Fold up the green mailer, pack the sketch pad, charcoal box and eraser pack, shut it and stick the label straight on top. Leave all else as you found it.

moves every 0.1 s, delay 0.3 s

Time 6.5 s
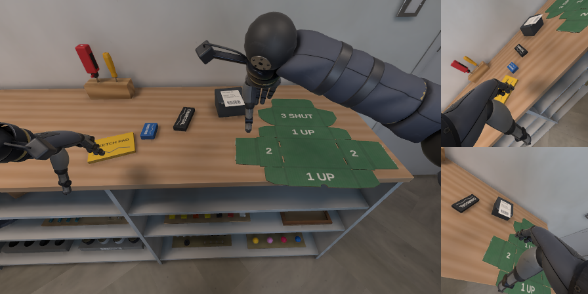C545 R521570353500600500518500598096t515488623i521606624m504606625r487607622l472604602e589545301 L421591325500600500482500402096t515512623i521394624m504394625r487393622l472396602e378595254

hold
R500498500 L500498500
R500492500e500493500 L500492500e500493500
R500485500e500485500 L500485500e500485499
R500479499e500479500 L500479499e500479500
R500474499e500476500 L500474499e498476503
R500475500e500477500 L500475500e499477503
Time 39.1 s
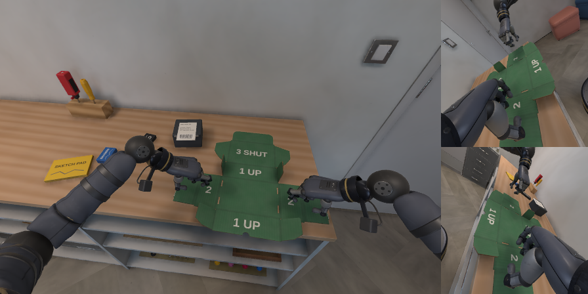C545 R571638326489599505410488541028t516517607i516577608m506543574r490540566l479539560e626595244 L477638344512599500401512497028t516483606i516423608m506456574r490460566l479461560e402606286

R510525506500495500500 L494525510500505500500
R503514503 L499514504501502501500
R500503501500500499500
hold
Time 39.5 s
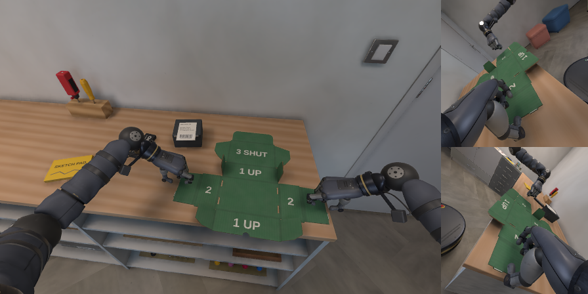C545 R584648329487599502403487520028t516517607i516577608m506543574r490540566l479539560e622597250 L466648353513599497403513518028t516483606i516423608m506456574r490460566l479461560e406605291

hold
R496486495500498500500 L503486493500498500500
R490474489500497500500 L508474485500497500500
R482477484 L515477476500497500500
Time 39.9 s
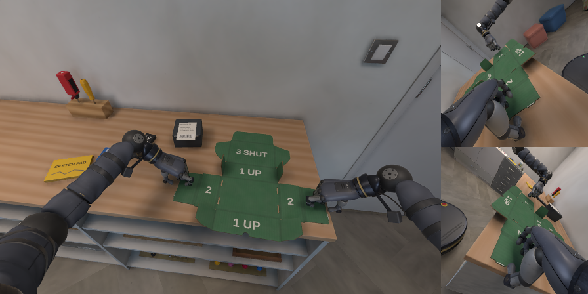C545 R584650330488599502403488519028t516517607i516577608m506543574r490540566l479539560e622597251 L466650354512599498403512520028t516483606i516423608m506456574r490460566l479461560e406605291

R475488481500499500500 L522488470
R470496481 L526496466
R470499481 L528498466
R470500481 L528499465
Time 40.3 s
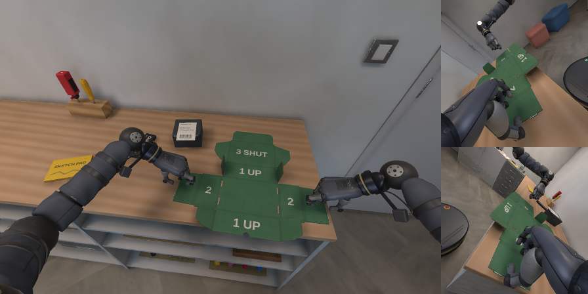C545 R579642325488599502402488517028t516517607i516577608m506543574r490540566l479539560e625595247 L470642346512599498402512516028t516483606i516423608m506456574r490460566l479461560e402606287

R471501481 L526501467
R477508486 L520508475
R486516493 L513516485
R492522498 L508522494
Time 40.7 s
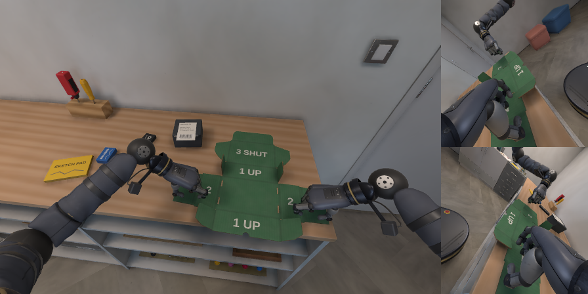C545 R566641317488599502402488516028t516517607i516577608m506543574r490540566l479539560e625597242 L482641331512599498402512516028t516483606i516423608m506456574r490460566l479461560e402609281

R494523501 L506524498
R490514502500501500500 L511514499500499500500
R485503502500502500500 L515503498500498500500e512508500
R483493504500505500500 L517493499500494499500
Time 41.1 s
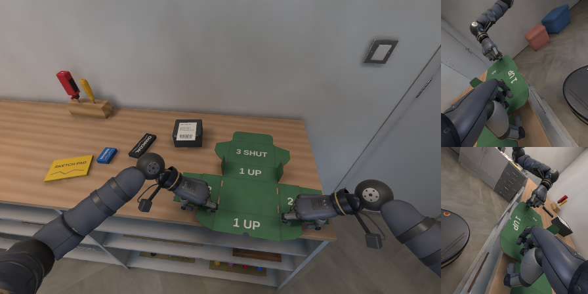C545 R560648314488599502402488516028t516517607i516577608m506543574r490540566l479539560e623601242 L487648326512599498402512516028t516483606i516423608m506456574r490460566l479461560e404612278

R485489505500510500500 L515489500500490500500
R486486506500514500500 L514487501500486500500
R488486506501516500500 L513486502501484500500
R493490504501511500500 L508490501501489500500
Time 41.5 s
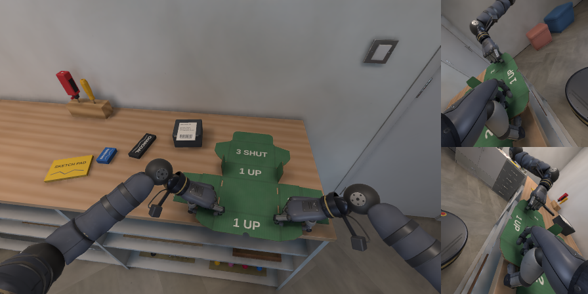C545 R554649316488599502403488522028t516517607i516577608m506543574r490540566l479539560e621602243 L493649326512599498401512510028t516483606i516423608m506456574r490460566l479461560e408615278

R497496501 L503496500
hold
Rt499501500
hold
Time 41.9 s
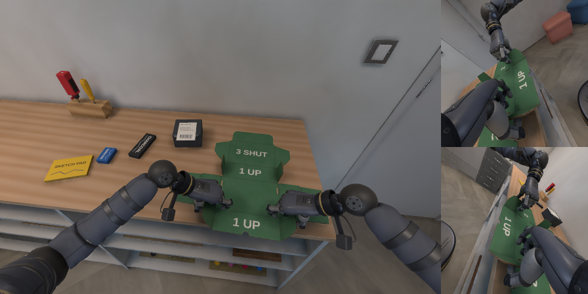C545 R550644318489599505409488539028t516517607i516577608m506543574r490540566l479539560e621603242 L498644326512599501401512492028t516483606i516423608m506456574r490460566l479461560e409617277

hold
hold
R494496503500509500500 L508496501500492500500
R487493507500517500500 L516493503500484500500
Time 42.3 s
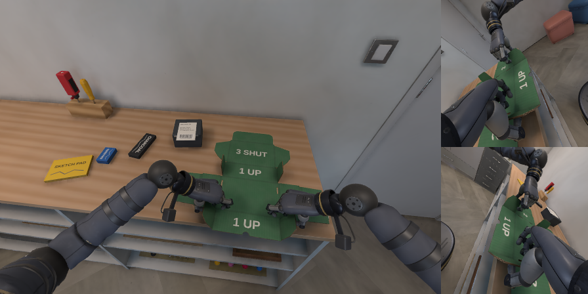C545 R550644318489599505408488538028t516517607i516577608m506543574r490540566l479539560e621603242 L498645326512599501401512493028t516483606i516423608m506456574r490460566l479461560e409616277

R482493508500520500500 L521493502500480500500
R481497507500520500500 L521496501500480500500t499500500
R481501507500520500500t501500499 L520501500500480500500
R482505507500520500500 L519505501500480500500
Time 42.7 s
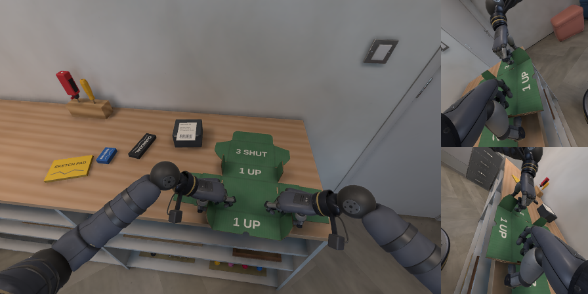C545 R547642320490599506416488552028t515517607i516577608m506543574r490540566l479539560e619605242 L502643327512599503403512478028t516483607i516423608m506456574r490460566l479461560e413620276

R486511506500520500500 L515511501500480500500t501500500
R492516505500520500500 L510516502501480500500t501500500
R498520504500520500500 L503520503501480500500
R502520503500518500500 L499520503500482500500
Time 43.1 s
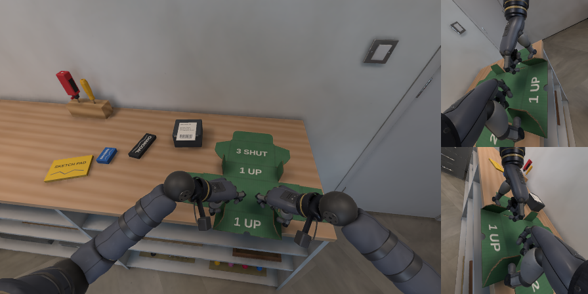C545 R539643323492599509434488574028t516517606i516577608m506543574r490540566l479539560e610613242 L510644328511599506414512451028t515483607i516423608m506456574r490460566l479461560e423626270

R502513501501511499500 L498513502500489500500
R502502500t501499500 L499502501
R504482499500496500500 L496483500501504501500e498498507
R508465499500491500500t500498500 L492466501501509500500
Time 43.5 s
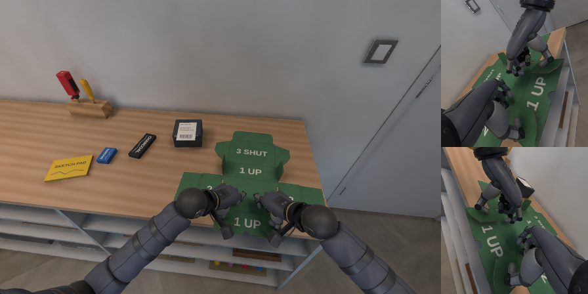C545 R538651325494599510457488589027t516518606i516577608m506543574r490540566l479539560e602620237 L511651329509599508430512429028t516483607i516423608m506456574r490460566l479461560e429630262

R514461499500487500500 L486461503500514500500t501500500
R520468499500483500500t499500500 L480468506500517500500
R532481501499478500500 L469481512500522500500t500499500
R543492504499474500500 L461492518499526500500e460473522
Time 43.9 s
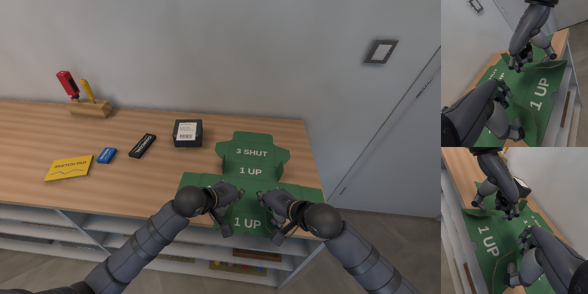C545 R541642324494599511450488586028t517517607i516577608m506543574r490540566l479539560e609614241 L509642329509599508425513435028t516483607i516423608m506456574r490460566l479461560e425627268

R549498506500473500500 L456497522499527500500e463472520
R550500507500473501500 L456500522499527500500e471474518
R550506509500474501500 L456506523500526500500t500501500e480478516
R549512510500475501500 L456513525500525499500e490483516
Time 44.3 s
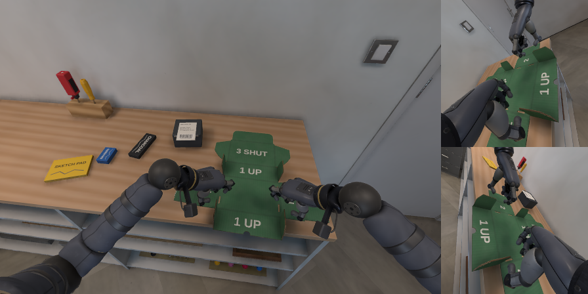C545 R556635325492599508425489565028t516517606i516577608m506543574r490540566l479539560e624599242 L495635335511599505408512463027t516482607i516423608m506456574r490460566l479461560e410617278

R547518511500476500500 L458518526500523499500
R543521512500479500500 L462521525500520500500
R529526511500486500500 L475526519500514501500
R514528508500493499500 L490528513500507501500
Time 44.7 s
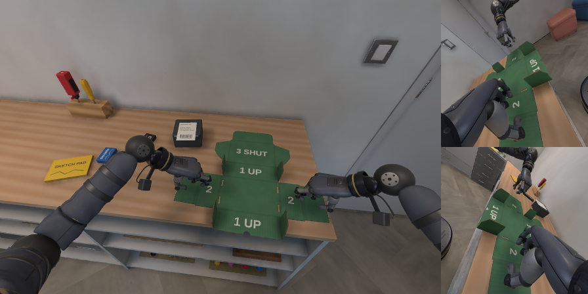C545 R577639328488599504406488533028t516517606i516577608m506543574r490540566l479539560e625595247 L476639345512599500401512499028t516483607i516423608m506456574r490460566l479461560e404609285

R505519504 L498519506
hold
L500500499500500500500
R499500499
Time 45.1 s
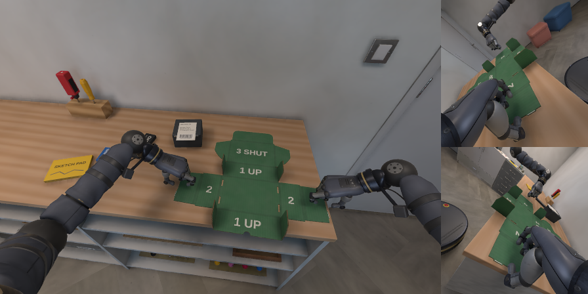C545 R587649332488599502402488516028t516517606i516577608m506543574r490540566l479539560e620597253 L468649352512599498402512516028t516483607i516423608m506456574r490460566l479461560e408608289

R500501500500500500500
R500500500
R500500500 L500501500
R500503501 L501504500
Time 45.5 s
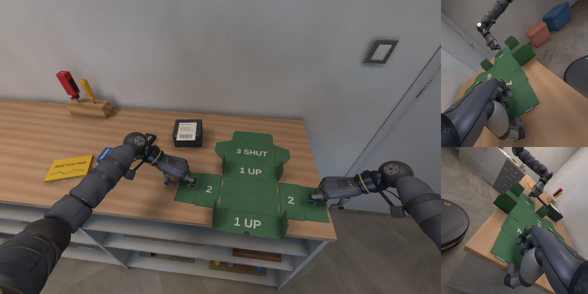C545 R587650332488599502402488516028t516517606i516577608m506543574r490540566l479539560e621598254 L468650352512599498402512516028t516483607i516423608m506456574r490460566l479461560e408608289

R500507502 L502507499
R499509503500499500500 L503509500
R499509503 L503508500
R497505502 L504505500
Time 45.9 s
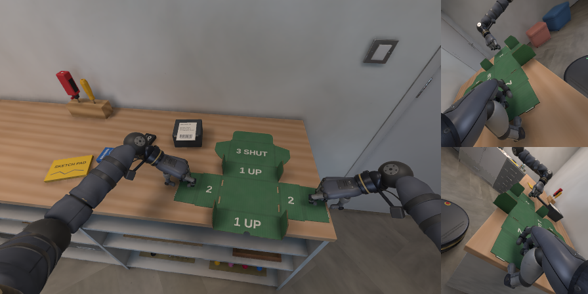C545 R587651333488599502402488516028t516517606i516577608m506543574r490540566l479539560e620598254 L468651352512599498402512516028t516483607i516423608m506456574r490460566l479461560e408609289

R496502501 L505503499500499500500
R495501501 L506502498
R495501501 L505502499500500500500t500499500
R496498501 L504499499
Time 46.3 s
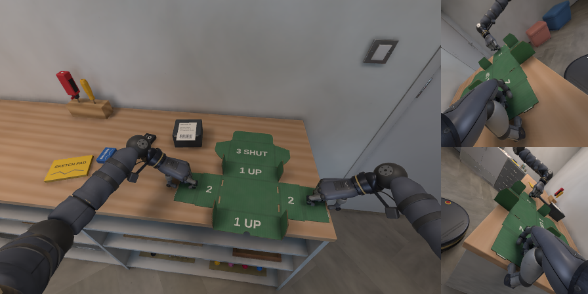C545 R587653334488599502402488515028t516517606i516577608m506543574r490540566l479539560e618599256 L469653352512599498402512516028t516483607i516423608m506456574r490460566l479461560e410609289

R497495501 L503496499
R497492501 L503493499
R497490500 L503490500t499498499
R496489500 L504489499
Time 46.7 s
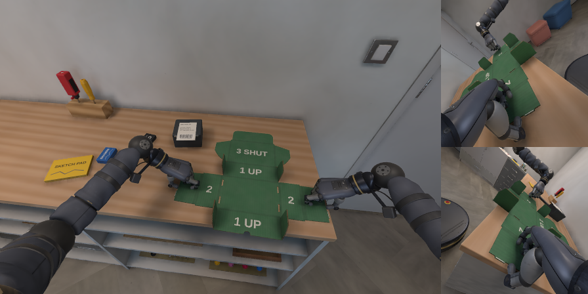C545 R585653334489599502402489515029t516516607i516577608m506543574r490540566l479539560e618599256 L471653352511599498402511515029t517484607i516423608m506456574r490460566l479461560e410610289

R495488500t500503499 L505488499t499497498
R493487501 L507486499
R491487501t499504498 L508486499
R492491501 L507491498t499496498
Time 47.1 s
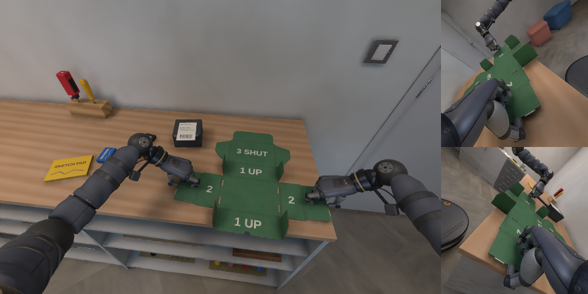C545 R585649334489599502402489515030t516515608i516577608m506543574r490540566l479539560e619598255 L471649352511599498402512515030t516485608i516423608m506456574r490460566l479461560e409609290

hold
R496500501t499504498 Lt499496498
Rt499504498
R495500501t499504498 L505500499t499497498
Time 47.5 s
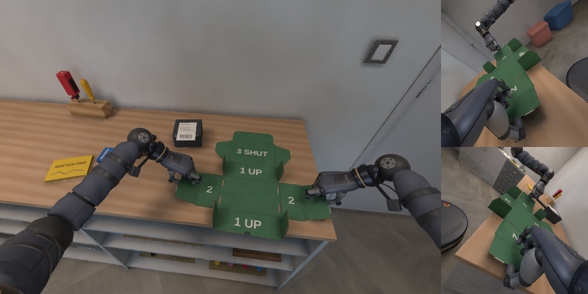C545 R584645334489599502402489515029t516516607i516577608m506543574r490540566l479539560e620597256 L473645352511599499402511515029t516484607i516423608m506456574r490460566l479461560e409608291

R491495501t499504498 L510495498t499497498
R486489502 L516489498
R480487503t499504498 L521487497
R477489504 L525489496
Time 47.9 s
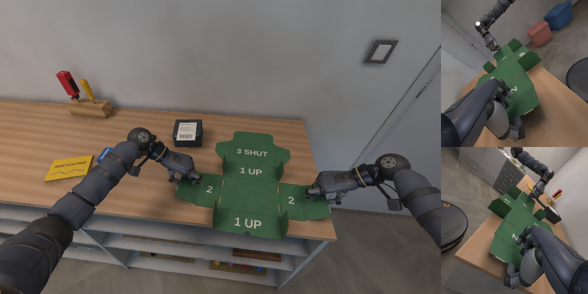C545 R583644334489599502402489516029t516516607i516577608m506543574r490540566l479539560e620597256 L473644352511599498402511515028t516483607i516423608m506456574r490460566l479461560e409608291

R473493504 L528493495
R471497505 L530498496
R471502506t500499500 L531503496
R472507506 L529507496t500502500
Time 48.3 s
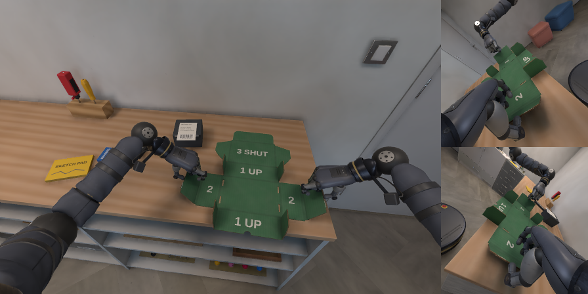C545 R577637336489599502402489516025t516520605i516577608m506543574r490540566l479539560e620596259 L480637351511599499402511515026t516481606i516423608m506456574r490460566l479461560e412608294

R474513505t500497501 L526514497t500504501
R478519504t500496502 L522519498t500505501
R483524504t500494502 L517524498t500506502
R485523503t500496501 L515522498
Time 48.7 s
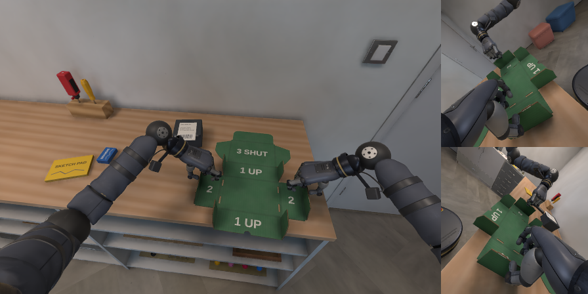C545 R565637337489599502402488515023t516522605i516577608m506543574r490540566l479539560e615599262 L492637349512599499402512516023t515478604i516423608m506456574r490460566l479461560e419610296

R491524501 L509524498t501503500
R495524500t500498500 L504524498
R498516500 L501516499
R499504500t501499500 L501504500
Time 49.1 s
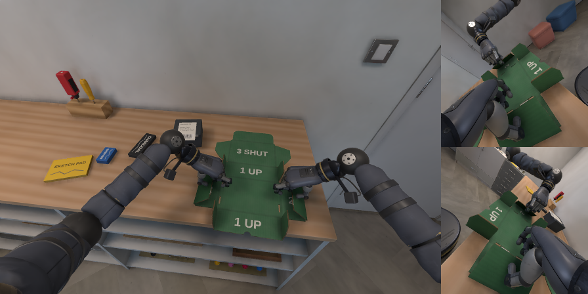C545 R557646338488599501402488515028t515517607i516577608m506543574r490540566l479539560e610603262 L499646347512599498402512516028t515483607i516423608m506456574r490460566l479461560e423613294

R499488500 L502489500t501501500
R497475501 L503475500
R495467501 L504467500
R495466501 L505466499
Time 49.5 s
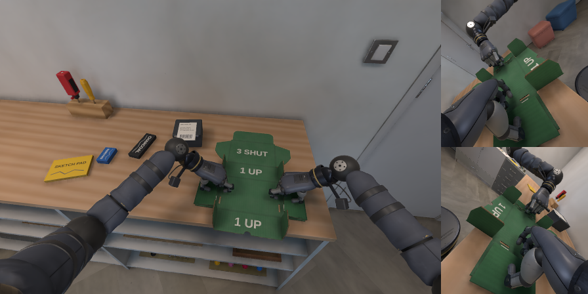C545 R557650338488599502402488515029t515516607i516577608m506543574r490540566l479539560e610604262 L500651347512599498402512515029t516484607i516423608m506456574r490460566l479461560e424613294

R496466501t500501499e507487506 L505466499
R496469501 L504469499
R497481500t500501500 L502481499t500499500
L501493500
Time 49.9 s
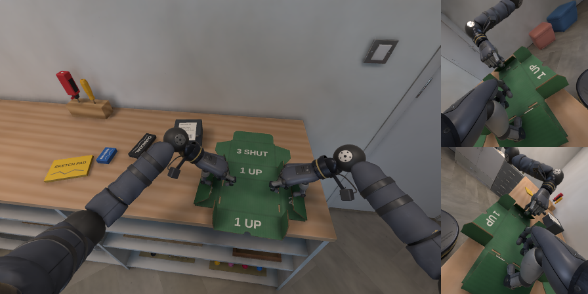C545 R555637339488599502402488515029t516516607i516577608m506543574r490540566l479539560e612599265 L502637347512599498402512515029t516484607i516423608m506456574r490460566l479461560e424610297

R500499500
hold
hold
hold
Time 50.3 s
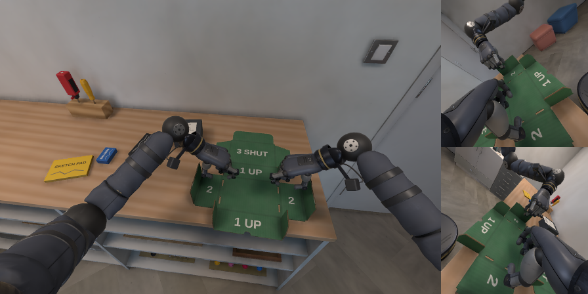C545 R554630339488599502402488515028t516517607i516577608m506543574r490540566l479539560e613598266 L503630347512599498402512515028t516483607i516423608m506456574r490460566l479461560e424609299

hold
Lt501501504i499497506
Lt502509512i498488514
Lt500519516i498478515
Lt497525511i500476508
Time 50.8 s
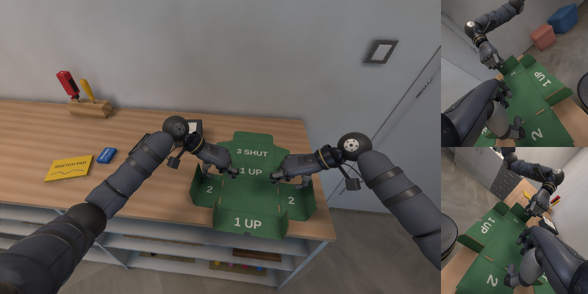C545 R554630339488599502402488515028t516517607i516577608m506543574r490540566l479539560e613598266 L503630347512599498402512515029t517483608i516423609m506456574r490460566l479461560e424609299

Lt499519504i501486502
Lt499510500i501494500
Lt499504499
Lt499502500
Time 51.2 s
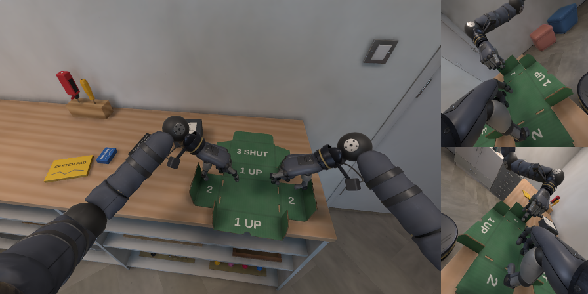C545 R554630339488599502402488515028t516517607i516577608m506543574r490540566l479539560e613598266 L503630347512599498402512515067t516508623i515396624m506456574r490460566l479461560e424609299

hold
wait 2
Rt501498503i499503505m500500504r500500501
Rt502491512i500512514m499501520r500498512l500499504
Rt501481516i502522516m498522542r498508537l501500525
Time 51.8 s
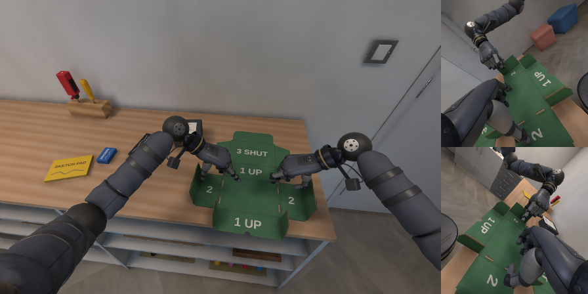C545 R554630339488599502402488515028t516517607i516577608m506543574r490540566l479539560e613598266 L503630347512599498402512515072t515512623i515394624m506456574r490460566l479461560e424609299

Rt497475512i504524510m498555545r497540553l497523546
Rt499481505i505514503m499554529r497566540l492558539
Rt498490500i503506500m500536508r499550518l492562516
Rt499497499m500518499r501525501l497538498
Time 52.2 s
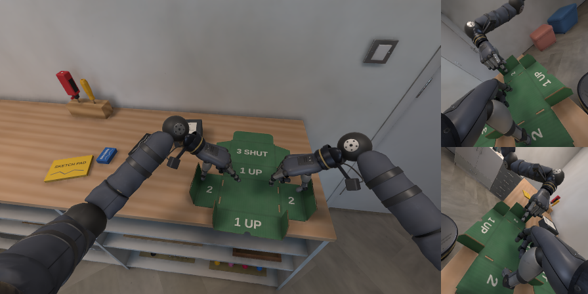C545 R554630339488599502402488515069t517498623i518600625m504565618r488548605l479540587e613598266 L503630347512599498402512515072t515512623i515394624m506456574r490460566l479461560e424609299

Rm500509499r500512498l500516494
R496501500l500506497 L500500503501500500500t500491501i500504501
R479508502500500496500 L503500520507500501500t500483502i500511502
R460516504499500493500 L506500540514499502500i500511501
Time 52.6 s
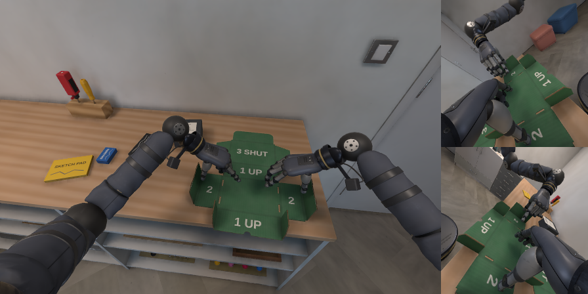C545 R554630339488599502402488515096t515488623i521604625m504605625r488601623l472601604e613598266 L503630347512599498402512515072t515512623i515394624m506456574r490460566l479461560e424609299

R455521505499500492500 L507500550517499503500t500488500i500513500
R461524505499501494500 L506501551518499503500t500489500i500511500
R477528503500501497500 L506500545517499503500t500488500i500512500
R493531500500500499500 L506499537514499502500t500488500i500513500
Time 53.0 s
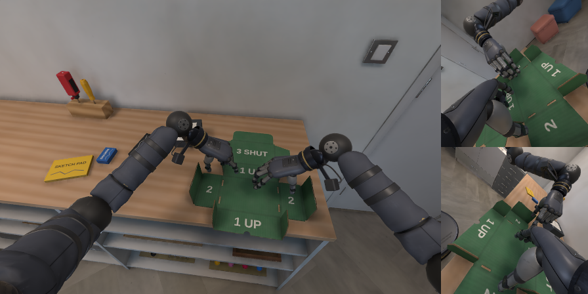C545 R541636340496600500401496515096t515488623i521604625m504606625r487607621l472604602e605600272 L505631361509599514402507516048t515496625i515408625m506456574r490460566l479461560e428605304

R501526499 L505499522509500501500t500490500i500512500
R501518499 L502500508504500501500t500491500i500511500
R499513500 Lt500497499i500505499r500500499l500500499
R499512499 L499500500t501482495i502520495m500500498r500500497l500500498
